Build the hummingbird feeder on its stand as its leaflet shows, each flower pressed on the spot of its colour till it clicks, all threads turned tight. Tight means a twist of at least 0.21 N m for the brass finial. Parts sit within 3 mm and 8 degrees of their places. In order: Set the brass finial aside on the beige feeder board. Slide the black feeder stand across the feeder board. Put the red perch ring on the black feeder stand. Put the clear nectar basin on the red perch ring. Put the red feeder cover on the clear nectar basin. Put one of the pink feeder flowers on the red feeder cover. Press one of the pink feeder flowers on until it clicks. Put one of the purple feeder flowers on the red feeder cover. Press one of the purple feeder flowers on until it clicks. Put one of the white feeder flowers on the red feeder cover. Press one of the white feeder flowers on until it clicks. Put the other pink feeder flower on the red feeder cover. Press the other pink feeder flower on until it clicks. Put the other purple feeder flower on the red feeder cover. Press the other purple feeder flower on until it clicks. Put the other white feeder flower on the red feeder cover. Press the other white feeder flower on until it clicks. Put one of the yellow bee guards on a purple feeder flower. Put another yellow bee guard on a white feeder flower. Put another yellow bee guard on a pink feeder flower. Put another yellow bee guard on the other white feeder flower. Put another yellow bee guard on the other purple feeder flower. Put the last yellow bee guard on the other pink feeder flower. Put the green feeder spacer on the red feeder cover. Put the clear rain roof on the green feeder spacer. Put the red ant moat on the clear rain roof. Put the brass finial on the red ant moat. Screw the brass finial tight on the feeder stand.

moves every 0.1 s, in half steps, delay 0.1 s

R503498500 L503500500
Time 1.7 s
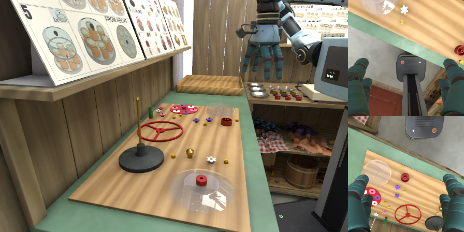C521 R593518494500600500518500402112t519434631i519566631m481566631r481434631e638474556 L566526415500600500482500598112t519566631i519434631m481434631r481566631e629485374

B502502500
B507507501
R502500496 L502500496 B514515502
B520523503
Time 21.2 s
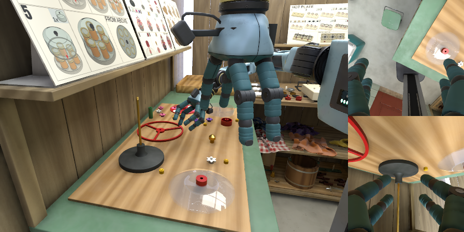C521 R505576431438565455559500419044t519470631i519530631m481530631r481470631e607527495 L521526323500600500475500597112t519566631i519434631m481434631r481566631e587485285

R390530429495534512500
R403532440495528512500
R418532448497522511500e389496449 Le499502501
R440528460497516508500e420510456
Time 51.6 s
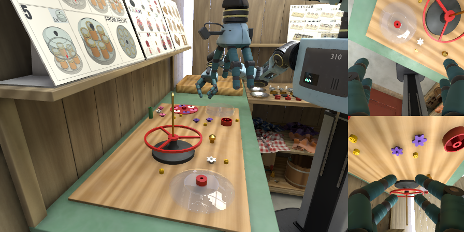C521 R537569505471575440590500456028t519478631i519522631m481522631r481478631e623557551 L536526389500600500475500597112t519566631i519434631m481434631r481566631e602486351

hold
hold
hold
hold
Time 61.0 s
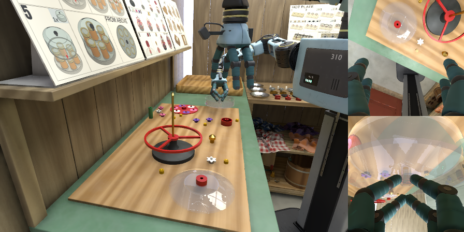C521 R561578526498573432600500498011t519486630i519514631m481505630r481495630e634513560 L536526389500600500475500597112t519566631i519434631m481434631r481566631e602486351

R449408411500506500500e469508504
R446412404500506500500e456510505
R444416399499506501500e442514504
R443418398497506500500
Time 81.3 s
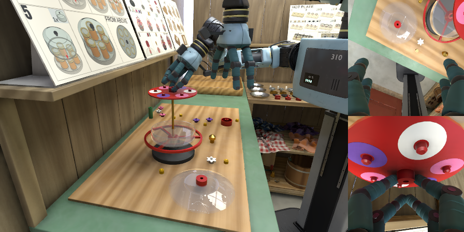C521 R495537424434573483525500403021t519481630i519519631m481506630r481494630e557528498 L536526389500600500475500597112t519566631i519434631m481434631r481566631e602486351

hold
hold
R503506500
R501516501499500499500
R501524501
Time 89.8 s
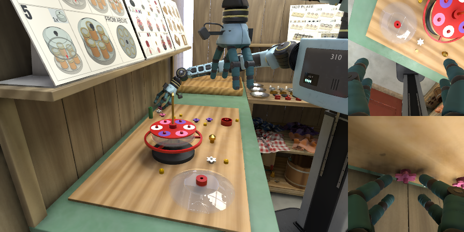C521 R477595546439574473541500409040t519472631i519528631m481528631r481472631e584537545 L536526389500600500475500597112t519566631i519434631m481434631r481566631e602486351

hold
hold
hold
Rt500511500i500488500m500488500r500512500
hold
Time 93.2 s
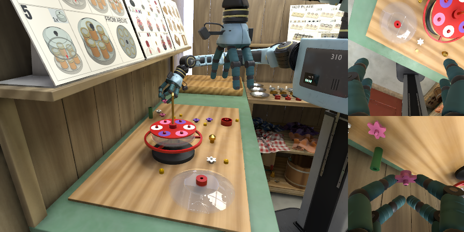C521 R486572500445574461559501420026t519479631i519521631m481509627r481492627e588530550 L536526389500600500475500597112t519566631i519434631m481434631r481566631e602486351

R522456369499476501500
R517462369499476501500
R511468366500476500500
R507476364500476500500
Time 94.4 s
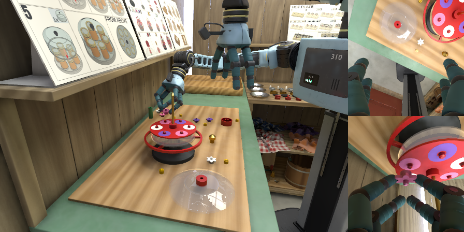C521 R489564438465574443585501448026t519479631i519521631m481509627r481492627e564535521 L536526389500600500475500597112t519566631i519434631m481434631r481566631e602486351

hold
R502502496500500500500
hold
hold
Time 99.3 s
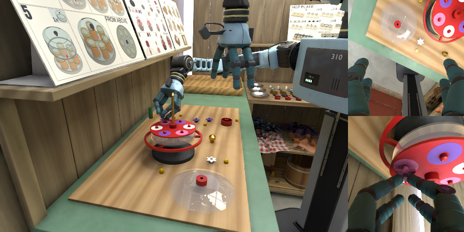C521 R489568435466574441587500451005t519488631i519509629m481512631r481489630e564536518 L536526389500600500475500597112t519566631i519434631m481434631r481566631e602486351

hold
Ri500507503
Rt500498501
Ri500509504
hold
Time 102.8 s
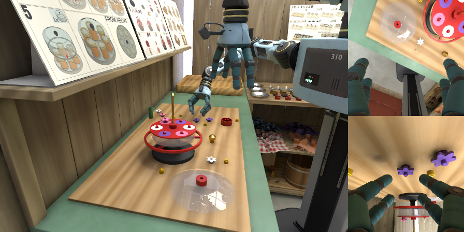C521 R528590501469574440589500453040t519471631i519528631m481528631r481472631e610517559 L536526389500600500475500597112t519566631i519434631m481434631r481566631e602486351

R489526475
R490526477
R493522480
R495516486
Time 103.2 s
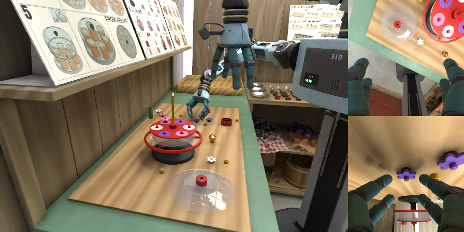C521 R526594497469574440589500454040t519471631i519528631m481528631r481472631e607520558 L536526389500600500475500597112t519566631i519434631m481434631r481566631e602486351

R498508491
hold
hold
hold
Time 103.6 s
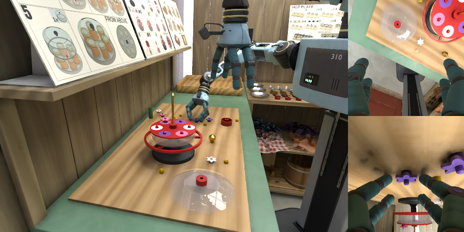C521 R525596496469574440589500453040t519471631i519528631m481528631r481472631e605522558 L536526389500600500475500597112t519566631i519434631m481434631r481566631e602486351

Rt500505500i500493500m500494500r500506500
Rt500511500i500487500m500488500r500512500
Rt500511500i500487500m500488500
Ri500498500m500495500r500505500
Rt500498500i500500499m500495500r500505500
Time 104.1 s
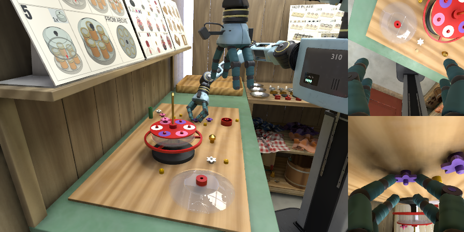C521 R525596496469574441589500453027t519478632i519522633m481518631r481482631e605522558 L536526389500600500475500597112t519566631i519434631m481434631r481566631e602486351

Rt500503499i500491497m500496499r500503499
Rt500506498i500484495m500491497r500508497
Rt500511497i500482494m500489495r500511496
hold
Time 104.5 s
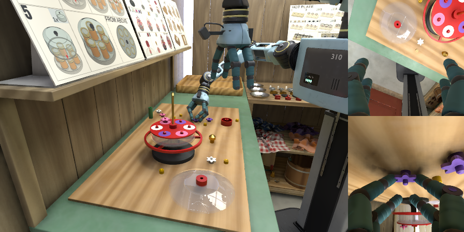C521 R525596496469574441589500453027t519478631i519521632m481511630r481488629e605522558 L536526389500600500475500597112t519566631i519434631m481434631r481566631e602486351

R501494499i500484495r500505498
R501488499
R501480499
R503476500
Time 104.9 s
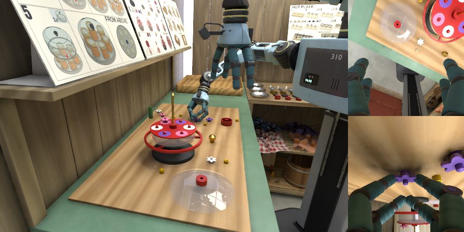C521 R525595496469574441588500453026t519478631i519521632m481507627r481493628e605522558 L536526389500600500475500597112t519566631i519434631m481434631r481566631e602486351

R504468499
R503466500
R501472499
hold
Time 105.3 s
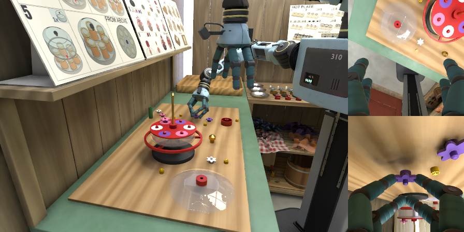C521 R525590496469574441588500453026t519478631i519521632m481506627r481493628e606520558 L536526389500600500475500597112t519566631i519434631m481434631r481566631e602486351

hold
hold
hold
R500472492
R497448481
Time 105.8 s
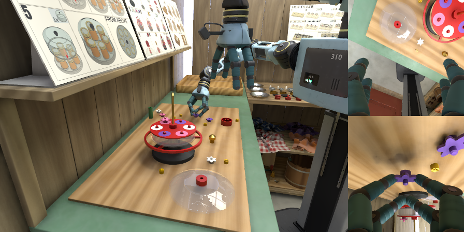C521 R525589496469574441588500453026t519478631i519521632m481506627r481493628e607519558 L536526389500600500475500597112t519566631i519434631m481434631r481566631e602486351

R487422455
R478414428
R470414404
R465422389
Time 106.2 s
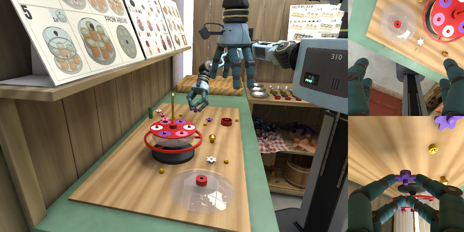C521 R523579490469574441589500453026t519478631i519521632m481506627r481493628e606520558 L536526389500600500475500597112t519566631i519434631m481434631r481566631e602486351

R461430382500502503500e414546462
R460440378
R459448373
R460458369
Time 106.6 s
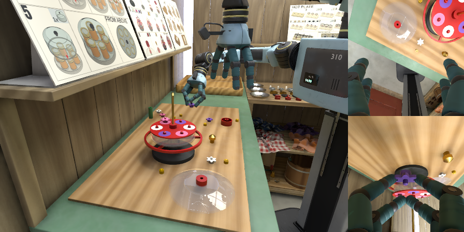C521 R517569474469574441588500453026t519478631i519521632m481506627r481493628e593527553 L536526389500600500475500597112t519566631i519434631m481434631r481566631e602486351

R457468366
R459480368499502501500
R462498380
R470512398500502503500
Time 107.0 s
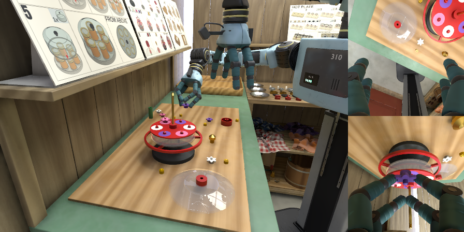C521 R510562452468574441588500453026t519478631i519521632m481506627r481493628e576533539 L536526389500600500475500597112t519566631i519434631m481434631r481566631e602486351

R478524428
R485530454
R493524477
hold
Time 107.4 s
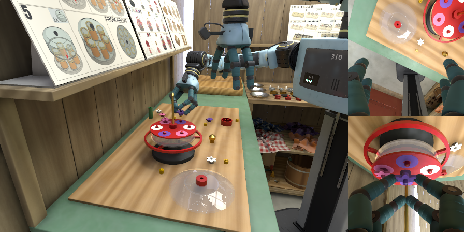C521 R504565436468574441588501452026t519478631i519521632m481506627r481493628e568536528 L536526389500600500475500597112t519566631i519434631m481434631r481566631e602486351

hold
hold
hold
R504506499500504500500
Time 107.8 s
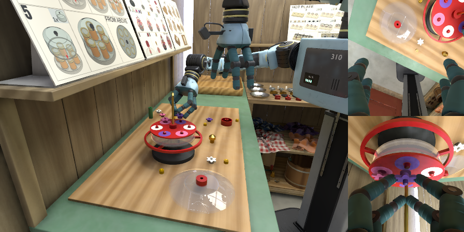C521 R503566435467574441588501452026t519478631i519521632m481506627r481493628e568537527 L536526389500600500475500597112t519566631i519434631m481434631r481566631e602486351

R506514497
R506520497500504500500
R501520499
R493512504
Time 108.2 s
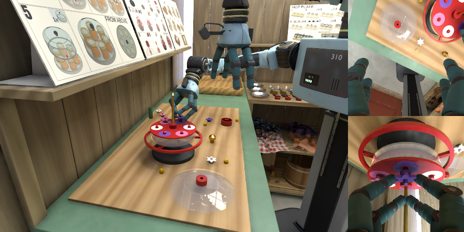C521 R504568434466574442587501451026t519478631i519521632m481506627r481493628e568537527 L536526389500600500475500597112t519566631i519434631m481434631r481566631e602486351

R483506508
R474502510
R470500508
R467500505
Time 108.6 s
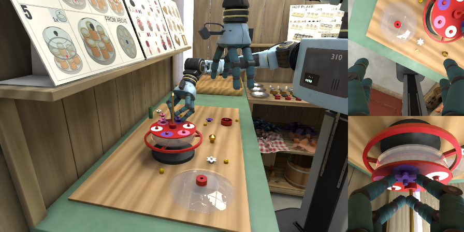C521 R501570436466574442587501450026t519478631i519521632m481506627r481493628e568538526 L536526389500600500475500597112t519566631i519434631m481434631r481566631e602486351

R466498501
R466498498
R465498494
R467500490501502501500
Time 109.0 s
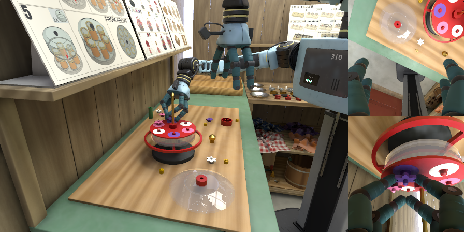C521 R495570436466574442587501451026t519478631i519521632m481506627r481493628e566538523 L536526389500600500475500597112t519566631i519434631m481434631r481566631e602486351

R471500489
R481500490
Rt500508497i500488496m500499499r500501499
R499498499500500500500t500503499i500496499m500499500r500501500
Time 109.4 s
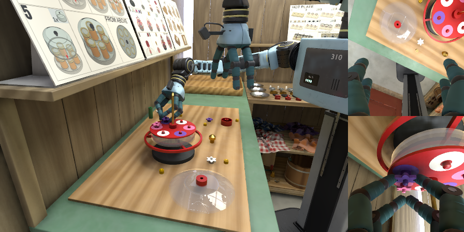C521 R490570434466574442587501450026t519478631i519521632m481506627r481493628e564538519 L536526389500600500475500597112t519566631i519434631m481434631r481566631e602486351

R501498499t500499500i500501500m500501500r500499500
Rt500497500i500503500m500503500r500497500
Rt500495500i500505500m500505500r500495500
Rt500492500i500507499m500515502r500485502
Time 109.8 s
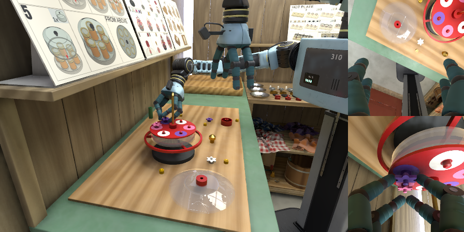C521 R489570434466574442587501450031t519476631i519524632m481508627r481491628e564538518 L536526389500600500475500597112t519566631i519434631m481434631r481566631e602486351

Rt500497500i500504499m500516503r500485503
Ri500501500m500513503r500487503
R503496500t500502500i500499500m500508502
R503484500r500496501
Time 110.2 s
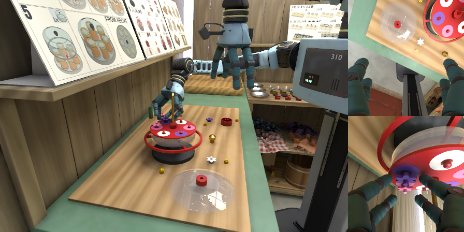C521 R489570434466574442587501450040t519472631i519528631m481523630r481476631e564538518 L536526389500600500475500597112t519566631i519434631m481434631r481566631e602486351

R503474500
R503476500m500502500
Rr500499500
R501492499
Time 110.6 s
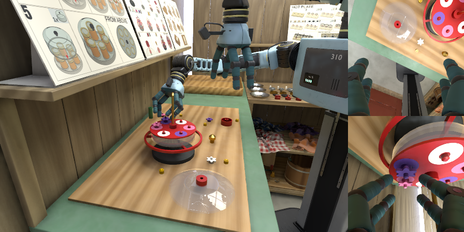C521 R489567434466574442587501450038t519473631i519527631m481526631r481474631e564537518 L536526389500600500475500597112t519566631i519434631m481434631r481566631e602486351

R501496499
hold
hold
Rt500512500i500488500m500489500r500512500
hold
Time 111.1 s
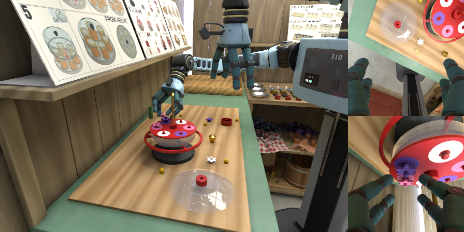C521 R489567434466574442587501450038t519473631i519527631m481527631r481473631e563537518 L536526389500600500475500597112t519566631i519434631m481434631r481566631e602486351

Rt500512500i500487500m500488500r500512500
Ri500494500m500495500r500506500
Ri500496500m500495500r500504500
Rt500504499i500495498m500496499r500505498
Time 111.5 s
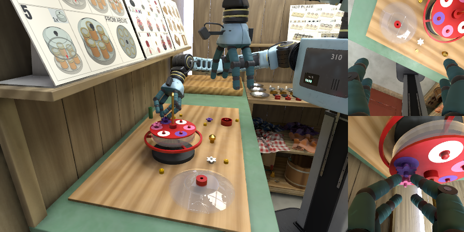C521 R489567434466574442587501450011t519487631i519514631m481515631r481486631e563537518 L536526389500600500475500597112t519566631i519434631m481434631r481566631e602486351

R504502499t500501500i500499500m500498500r500501500
R503510500499500499500
R503518500t500499500
R503522500
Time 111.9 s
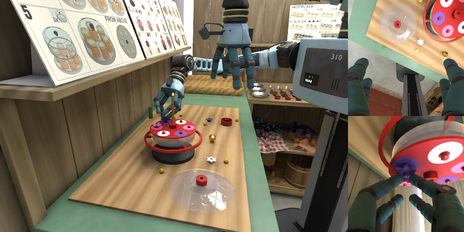C521 R489567434466574442587501450007t519488631i519512631m481513631r481488631e564537518 L536526389500600500475500597112t519566631i519434631m481434631r481566631e602486351

R503524500t500499500
hold
hold
Ri500502501
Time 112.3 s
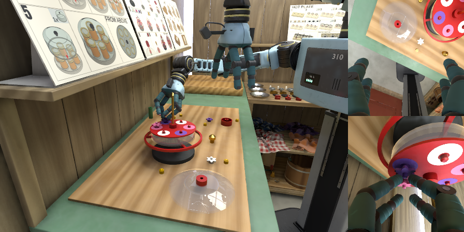C521 R490568434466574441587500450007t518487631i519511630m481513631r481487631e564537518 L537526389500600500475500597112t519566631i519434631m481434631r481566631e602486351

hold
Ri500503502
R500516500
R501498501
R501478504501502499500t500492501i500511502m500506500r500493500
R502456517500512500500t500481500i500523501m500515500r500485500
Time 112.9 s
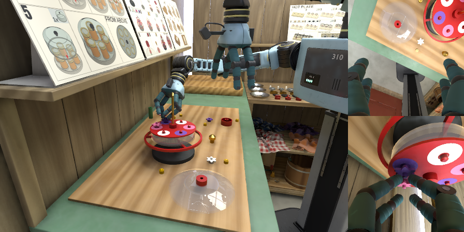C521 R490568434467574442587500450008t519487631i519511631m481513631r481487631e564537518 L536526389500600500475500597112t519566631i519434631m481434631r481566631e602486352

R504440534500522500500t500485500i500524500
R504446564501534501500t500492499i500510499
R504462591500542500500t500499500i500500499
R498484615500546500500r500498500
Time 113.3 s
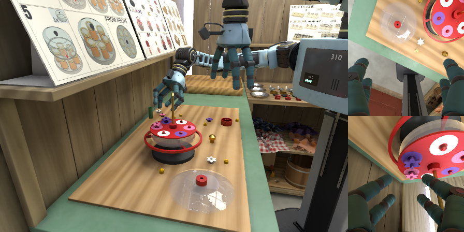C521 R489560441459574447579500439044t519471631i519532631m481527631r481473631e565534522 L536526389500600500476500597112t519566631i519434631m481434631r481566631e602486351

R496500627500546500500i500497500
R496512633500546500500e550486571
R496518633500546500500
R496524633500546500500
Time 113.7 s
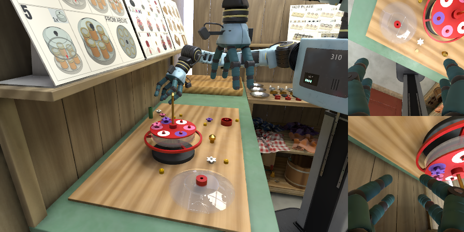C521 R488560463446574460560500420041t519472631i519529631m481528631r481472631e572532535 L536526389500600500475500597112t519566631i519434631m481434631r481566631e602486351

R497530632501546499500
R497534632501546499500
R499538630501546499500
R497542629500544500500
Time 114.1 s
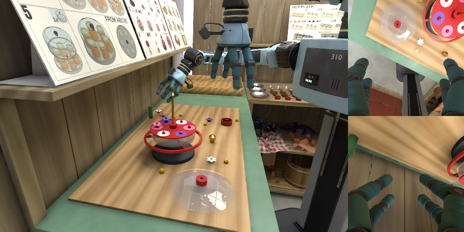C521 R487565485438574475537500407040t519472631i519528631m481528631r481472631e581530544 L536526389500600500475500597112t519566631i519434631m481434631r481566631e602486351

R498546626500544500500
R498552626500542500500
R496554624503542500500
R491558621503542500500
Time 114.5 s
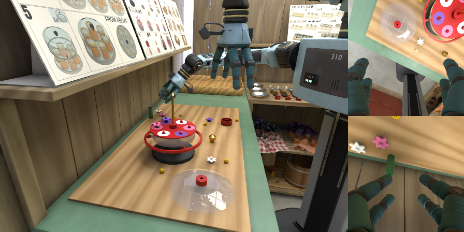C521 R486573507434574491513499401040t519472631i519528631m481528631r481472631e589529550 L536526389500600500475500597112t519566631i519434631m481434631r481566631e602486351

R488562616501540499500
R482562600500536500500
R479560578500532500500
R476550551501524501500
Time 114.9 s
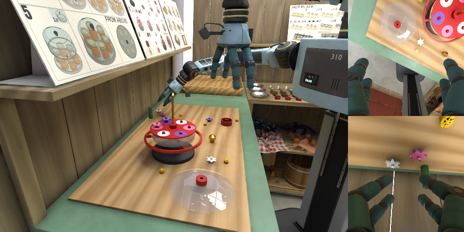C521 R484582524434575505493500400040t519472631i519528631m481528631r481472631e591530551 L536526389500600500475500597112t519566631i519434631m481434631r481566631e602486351

R479540530501518501500e474516480
R487522512
hold
hold
